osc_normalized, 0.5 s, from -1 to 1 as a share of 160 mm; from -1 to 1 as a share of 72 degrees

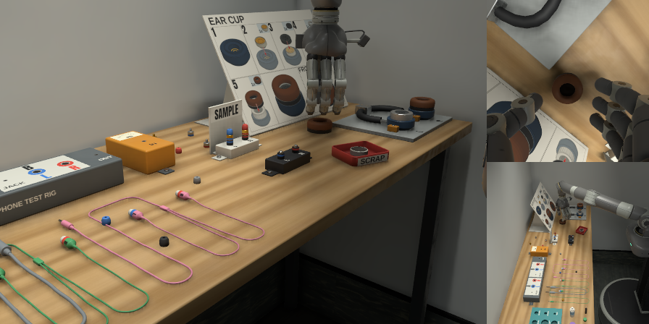R 617 -479 75, 0 0 -100, -57 82 0, 74, tips 0 -50 176, 30 47 178, 0 47 178, -30 47 178. Camera 108 540 326, 55 -76 -34, -81 -59 0

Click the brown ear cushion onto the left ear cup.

[-0.001, 0.000, -0.270, 0.001, 0.002, 0.001, 0.04, 0.000, 0.000, 0.000, 0.000, 0.000, 0.000, 0.000, 0.000, 0.000, 0.000, 0.000, 0.000]
